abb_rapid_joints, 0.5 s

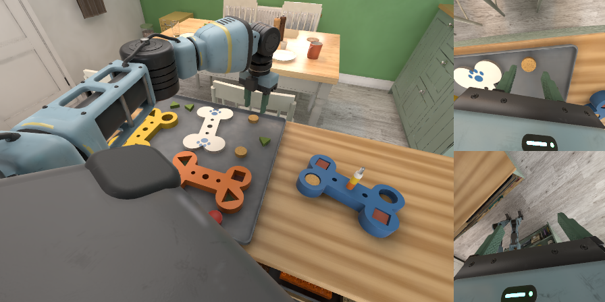R joints 17 132 13 119 129 -73 31, 383 -360 230, 1 0 -100, 0 -100 0, 110. L joints 113 40 -90 51 90 -89 17, 639 416 67, 1 0 -100, 11 -99 0, 52. Torso joints 431. Base. Head 46 46. Camera 157 58 463, 49 50 -72, 72 -70 0
T_ROB_R: MoveAbsJ [16.9,132.0,12.8,119.4,128.8,-73.0,31.0], vmax, fine, tool0;
T_ROB_R: g_MoveTo 110.0;
T_ROB_L: MoveAbsJ [112.9,40.2,-90.1,51.0,90.0,-88.6,16.9], vmax, fine, tool0;
T_ROB_L: g_MoveTo 51.5;
Set_torso [431.5];
Set_base [0.0,0.0,0.0];
Set_head [45.7,45.9];

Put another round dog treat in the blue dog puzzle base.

T_ROB_L: MoveAbsJ [111.4,40.0,-89.9,50.5,89.4,-87.1,16.6], vmax, fine, tool0;
Set_base [-0.1,0.1,0.0];
